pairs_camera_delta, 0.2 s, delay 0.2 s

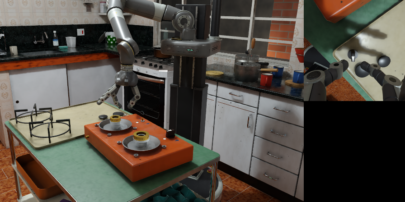R -135 18 1436, -8 95 30, -100 -7 -6, 27, tips 0 -26 176, 30 124 157, 0 25 178, -30 123 158. Base. Camera 545, 1 -95 -31

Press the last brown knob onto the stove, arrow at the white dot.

position x=-1 y=+24 z=+6 rotation rx=+0.0 ry=-1.7 rz=-0.6 grip=+1 thumb thumb_x=+0 thumb_y=-1 thumb_z=+0 index index_x=+0 index_y=+0 index_z=+0 middle middle_x=+0 middle_y=+0 middle_z=+0 ring ring_x=+0 ring_y=+2 ring_z=-1
